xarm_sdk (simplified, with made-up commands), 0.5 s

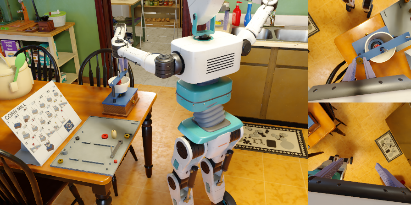R 364 -355 1215, 0 0 -100, 0 -100 0, 128. L 617 189 998, 0 0 -100, -42 91 0, 27. Base. Camera -1022 916 1732, 76 -43 -49, -51 -86 -3
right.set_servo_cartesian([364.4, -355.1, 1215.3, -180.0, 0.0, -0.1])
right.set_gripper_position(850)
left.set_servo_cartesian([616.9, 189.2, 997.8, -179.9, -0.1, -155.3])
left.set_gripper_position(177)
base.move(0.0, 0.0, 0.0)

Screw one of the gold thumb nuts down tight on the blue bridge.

right.set_servo_cartesian([364.2, -355.1, 1215.1, -180.0, 0.0, -0.1])
left.set_servo_cartesian([616.9, 189.3, 998.0, -180.0, -0.1, -196.9])
left.set_gripper_position(244)
base.move(0.2, 0.0, 0.0)
